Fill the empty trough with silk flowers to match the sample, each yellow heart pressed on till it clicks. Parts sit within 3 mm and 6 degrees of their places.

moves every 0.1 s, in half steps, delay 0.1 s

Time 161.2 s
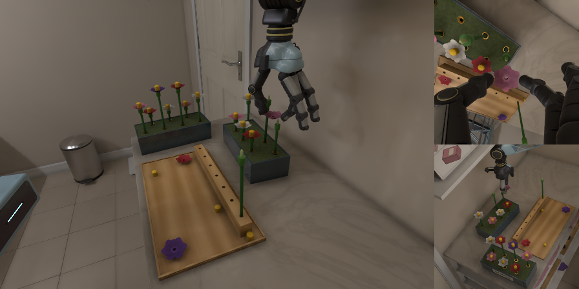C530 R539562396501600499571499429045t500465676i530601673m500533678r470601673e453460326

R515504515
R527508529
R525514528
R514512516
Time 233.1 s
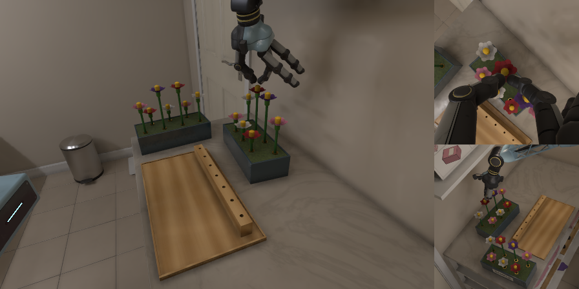C530 R533550434520593532587498452000t500487676i530624657m500509678r470624658e438452337

R508508517t500514493i500497503m500477488r500498501
R505508512t500512494i500493506m500479490r500490508
R503510505t500506497i500493506m500490496r500489509
R500512500t500501499i500492506m500496498r500491506
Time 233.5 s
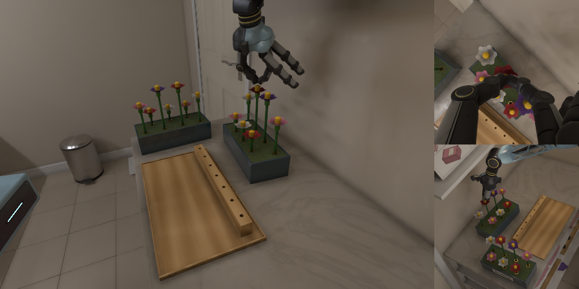C530 R534551437520593532587498452000t500489675i530620661m500507678r470615665e439454339

R499518498i500492506m500496498r500499500
R499526496t500505498i500492505m500491496r500504497
R501536498t500504499i500496503m500492497r500501499
R501546498t500505499i500501500m500491497r500501499
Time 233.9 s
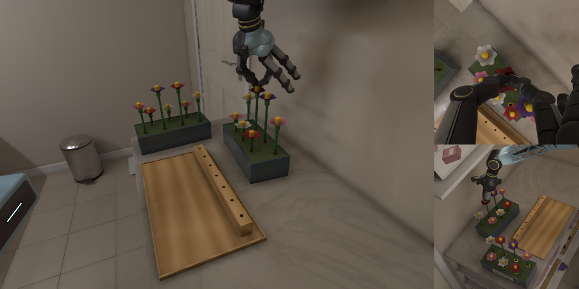C530 R534553437521592532587497452000t500489675i530611667m500509678r470613667e440454339

R500550500t500506498m500489496r500501499
R500554500t500506498i500501499m500487496r500501499
hold
Rt500507498m500485495r500499501
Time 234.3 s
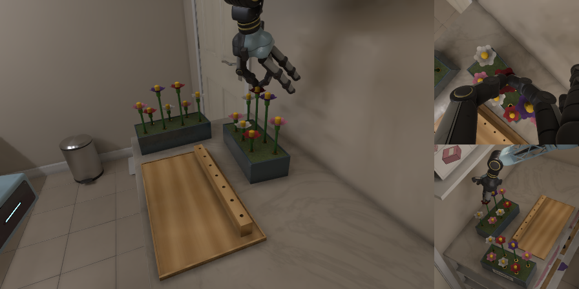C530 R534554437522592533587497451000t500490674i530612667m500509677r470612667e440454339

Rt500508498i500498501m500484494r500498501
Rt500509498m500482494r500497502
Rt500509497i500497502m500481493r500497502
R501552502
R501540502t500511497i500497502m500479492r500497502
R501524504t500511496i500497502m500478491r500497502
